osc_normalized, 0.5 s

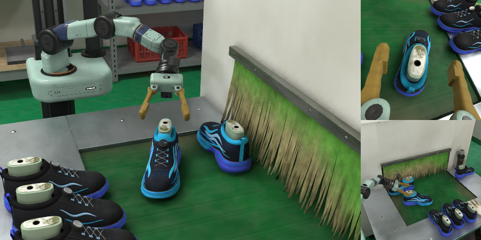R 537 204 127, 82 -34 -47, -38 -93 1, 100. Camera 1631 -174 710, -83 32 -46, 35 94 2

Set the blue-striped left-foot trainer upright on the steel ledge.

[0.172, -0.057, -0.291, -0.006, 0.002, 0.041, -1.00]
